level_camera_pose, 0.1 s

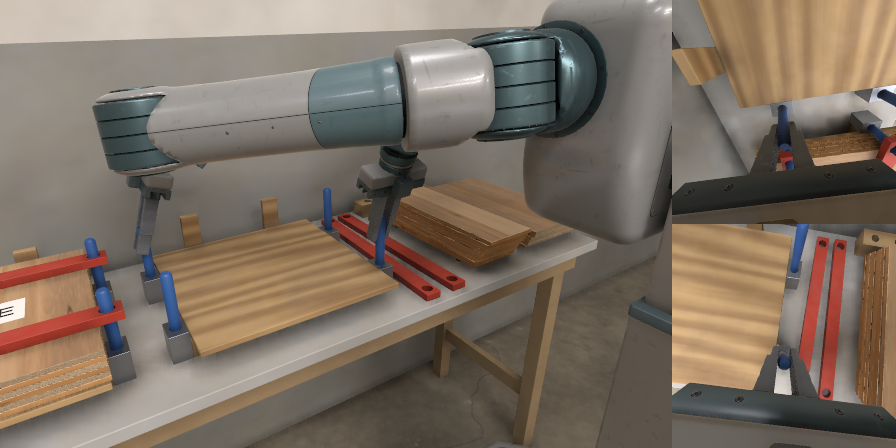R 79 399 889, -16 95 27, 86 0 51, 19. L -405 400 850, -27 95 -16, 51 0 -86, 19. Base. Camera 524, -1 39 92, 100 2 0
R520600472484595527586500551019 L399600462473595484551500414019 B500500500

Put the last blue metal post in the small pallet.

R520601472484595527586500551000 L399601462473595484551500414000
